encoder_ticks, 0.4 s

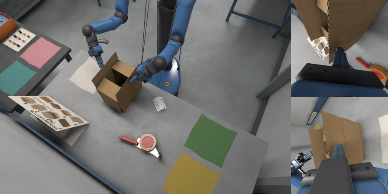R joints 2 15 103 38 -86 16, 607 -97 269, 46 60 -66, 2 -74 -67, 0. L joints 8 14 105 40 -89 15, 601 140 273, 48 -58 -66, -2 74 -67, 0. Torso joints 798. Base. Camera 1016 551 1239, -34 -27 -90, -53 85 -5
2071,2213,3225,2482,1075,2230,0,2133,2206,3244,2500,1041,2215,0,798,0,0,2048

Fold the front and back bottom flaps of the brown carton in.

2063,2209,3219,2477,1087,2230,0,2128,2198,3235,2501,1061,2205,0,798,0,0,2048
